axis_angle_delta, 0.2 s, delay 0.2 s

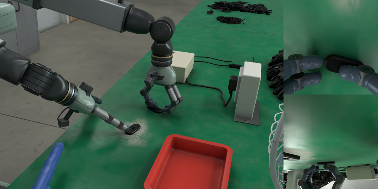R 565 112 20, 42 65 -63, -83 56 2, 126, tips 0 -76 145, 12 74 147, -12 74 147. L 684 223 5, 4 -1 -100, -96 26 -4, 20, tips 0 19 128, 12 -18 131, -12 -18 131. Camera 891 -609 475, -27 85 -44, 95 32 4

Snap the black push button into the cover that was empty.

right position: -0.2 0.2 -1.4; rotation: 0.43 0.90 -0.02 5.8; gripper: 11.8; thumb: 0.0 1.6 0.5; index: 0.0 0.0 0.0; middle: 0.0 0.0 0.0
left position: 0.1 -0.1 -0.9; rotation: -0.79 -0.62 0.03 0.1; gripper: 2.3; thumb: 0.0 0.3 0.4; index: 0.0 0.0 0.0; middle: 0.0 0.0 0.0
